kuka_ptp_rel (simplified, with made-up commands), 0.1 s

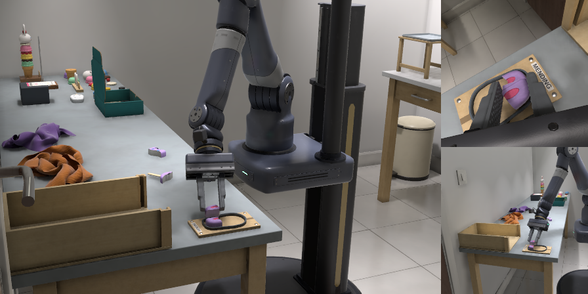R joints -38 40 109 107 27 44, 384 374 801, 19 69 -70, 96 -27 0, 32. Torso joints 407. Base. Camera 803 1480 1321, -35 -89 -31, -93 36 1

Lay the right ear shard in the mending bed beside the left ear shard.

PTP_REL {A1 -0.06, A2 0.47, A3 -0.08, A4 0.78, A5 0.09, A6 -0.83}
GRIP(29.0)
